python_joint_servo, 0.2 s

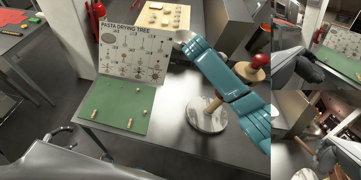R joints 59 7 -52 69 -9 -108 89, 604 -196 203, 13 -21 -97, 49 -83 25, 1, tips 19 34 107, 19 55 108, 6 45 63. L joints -43 69 -42 113 89 60 30, 202 324 61, 60 -62 -50, -71 -70 1, 54, tips 15 -12 124, 21 -81 125, 4 -81 125. Torso joints 388. Base. Camera 113 20 635, 56 16 -81, 27 -96 0
right.servo_j([1.022, 0.118, -0.899, 1.198, -0.158, -1.885, 1.549])
right.gripper.move(0.001)
right.move_thumb(0.019, 0.034, 0.107)
right.move_index(0.019, 0.055, 0.108)
right.move_middle(0.006, 0.045, 0.063)
left.servo_j([-0.745, 1.208, -0.731, 1.967, 1.558, 1.043, 0.528])
left.gripper.move(0.054)
left.move_thumb(0.015, -0.012, 0.124)
left.move_index(0.021, -0.081, 0.125)
left.move_middle(0.004, -0.081, 0.125)
torso.move(0.388)
base.move(0.000, 0.000, 0.000)

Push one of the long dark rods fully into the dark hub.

right.move_thumb(0.019, 0.033, 0.107)
right.move_index(0.019, 0.056, 0.108)
left.move_thumb(0.016, -0.012, 0.124)
